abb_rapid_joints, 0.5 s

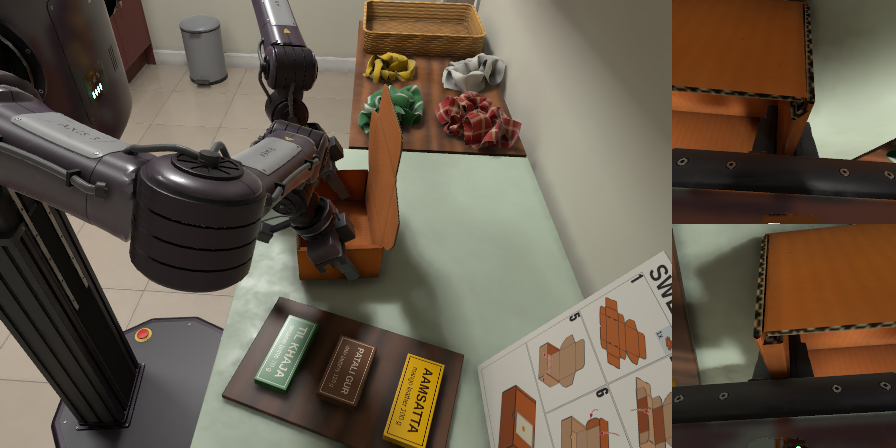R joints 86 33 -112 109 -59 -37 161, 491 -103 21, 46 0 -89, 0 100 0, 9. L joints 88 33 -113 111 -59 -39 163, 491 105 32, 50 0 -87, 0 100 0, 12. Torso joints 733. Base. Camera 420 -657 641, 6 73 -68, 100 -6 1
T_ROB_R: MoveAbsJ [86.3,33.4,-112.2,109.3,-58.6,-37.3,160.6], vmax, fine, tool0;
T_ROB_R: g_MoveTo 9.3;
T_ROB_L: MoveAbsJ [88.1,33.3,-113.2,111.3,-59.1,-39.4,162.6], vmax, fine, tool0;
T_ROB_L: g_MoveTo 12.4;
Set_torso [732.9];
Set_base [0.0,0.0,0.0];

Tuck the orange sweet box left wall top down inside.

T_ROB_R: MoveAbsJ [85.9,33.3,-112.8,109.3,-57.6,-38.5,160.2], vmax, fine, tool0;
T_ROB_R: g_MoveTo 6.6;
T_ROB_L: MoveAbsJ [88.1,33.8,-113.3,111.6,-58.3,-39.7,162.1], vmax, fine, tool0;
T_ROB_L: g_MoveTo 3.4;
Set_base [0.1,0.0,0.0];
